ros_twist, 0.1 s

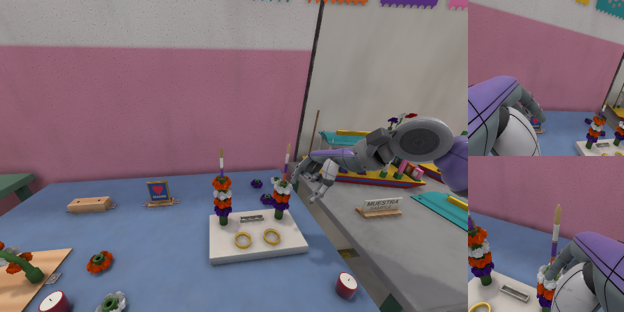R 531 -215 198, -5 50 -87, 99 15 3, 37, tips 15 11 125, 15 82 126, 7 44 74, -10 40 66. L 313 367 360, 17 -76 -62, -98 -4 -21, 42, tips 15 -8 124, 15 -86 125, 7 -44 74, -10 -41 66. Base. Head -6 26. Camera 211 -10 449, 90 -9 -43, -10 -99 0

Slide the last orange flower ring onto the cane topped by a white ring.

right_twist: {linear: {x: -0.094, y: 0.207, z: 0.031}, angular: {x: -0.01, y: 0.02, z: 0.06}}
right_gripper: {position: 0.040}
right_thumb: {thumb_x: 0.000, thumb_y: 0.000, thumb_z: 0.000}
right_index: {index_x: 0.000, index_y: 0.000, index_z: 0.000}
right_middle: {middle_x: 0.000, middle_y: 0.000, middle_z: 0.000}
right_ring: {ring_x: 0.000, ring_y: 0.000, ring_z: 0.000}
left_twist: {linear: {x: 0.000, y: 0.000, z: 0.000}, angular: {x: 0.00, y: 0.00, z: 0.00}}
left_gripper: {position: 0.042}
left_thumb: {thumb_x: 0.000, thumb_y: 0.000, thumb_z: 0.000}
left_index: {index_x: 0.000, index_y: 0.000, index_z: 0.000}
left_middle: {middle_x: 0.000, middle_y: 0.000, middle_z: 0.000}
left_ring: {ring_x: 0.000, ring_y: 0.000, ring_z: 0.000}
cmd_vel: {linear: {x: 0.000, y: 0.000}, angular: {z: 0.00}}
head: {pan: 0.00, tilt: 0.00}
